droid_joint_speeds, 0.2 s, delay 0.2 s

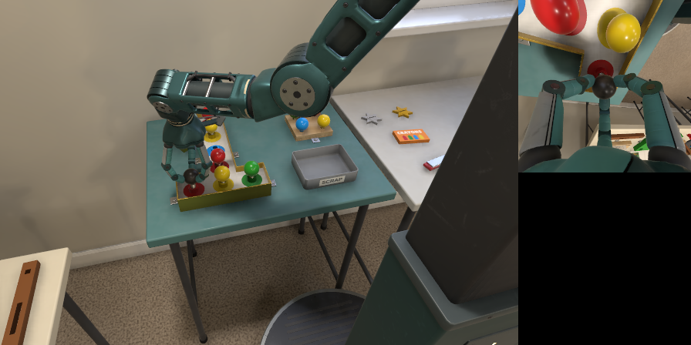R joints -55 24 59 -29 -73 -106, 353 341 83, -17 3 -98, -96 22 18, 32, tips 0 -25 152, 21 12 152, -20 12 152. Torso joints 794. Base. Camera -258 323 637, 71 -18 -68, -25 -97 -1

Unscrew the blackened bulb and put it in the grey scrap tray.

[0.05, -0.09, 0.18, 0.51, 0.32, -1.33, 0.88, 0.000, 0.002, -0.005, 0.000, 0.000, 0.000, -0.008, 0.001, 0.002, 0.000, 0.000, 0.000, 0.00]
